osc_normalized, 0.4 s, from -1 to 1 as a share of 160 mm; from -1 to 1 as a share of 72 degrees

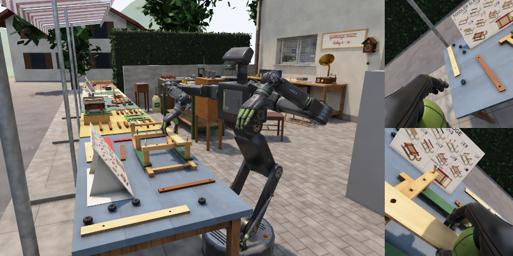R 443 -174 160, 1 0 -100, 97 -23 1, 39, tips 16 16 124, 24 71 125, 7 71 125, -10 43 56, -22 42 51. L 383 385 311, 0 0 -100, -100 9 0, 96, tips 15 12 123, 21 -106 124, 4 -106 125, -13 -107 122, -28 -104 102. Base. Camera 1252 1145 592, -58 -78 -25, -80 60 0

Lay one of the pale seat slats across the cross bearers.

[-0.002, 0.000, -0.040, 0.000, 0.000, 0.000, 0.48, 0.000, 0.000, 0.000, 0.000, 0.000, 0.000, 0.000, 0.000, 0.000, 0.000, 0.000, 0.000, 0.000, 0.000, 0.000, 0.000, 0.000, 0.000, 0.000, 0.000, 0.000, -1.00, 0.000, 0.000, 0.000, 0.000, 0.000, 0.000, 0.000, 0.000, 0.000, 0.000, 0.000, 0.000, 0.000, 0.000, 0.000, 0.000, 0.000, 0.000]
